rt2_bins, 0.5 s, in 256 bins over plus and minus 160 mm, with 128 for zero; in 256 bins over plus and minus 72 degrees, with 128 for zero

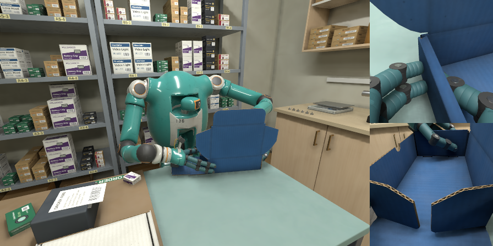R 459 -53 35, 9 96 -26, 100 -10 0, 126, tips 0 -78 144, 12 78 145, -12 77 145. L 538 143 32, 69 -48 -55, -57 -82 1, 6, tips 0 10 144, 12 -15 146, -12 -10 144. Base. Camera 1036 -342 392, -90 33 -30, 35 94 -3

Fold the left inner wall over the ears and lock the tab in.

0 128 128 128 128 128 128 5 128 129 129 128 128 128 128 128 128 128 129 121 124 123 129 255 128 131 129 128 124 130 128 125 129 128 128 128
